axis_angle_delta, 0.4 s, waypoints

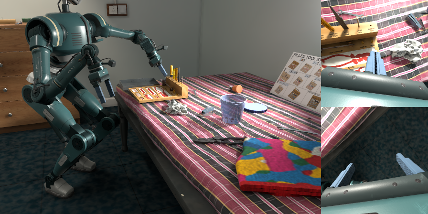R 453 -315 179, 34 0 -94, 22 -97 8, 110. L 513 248 161, 51 15 -84, 30 -95 1, 3. Base. Camera 1109 -1360 575, -34 88 -34, 93 36 0

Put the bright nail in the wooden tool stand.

right position: 0.0 0.0 -0.1; rotation: 0.91 0.38 0.14 0.1
left position: 0.0 -0.1 0.0; rotation: 0.85 0.49 0.22 0.1; gripper: 0.0
base: -0.3 0.4 0.2
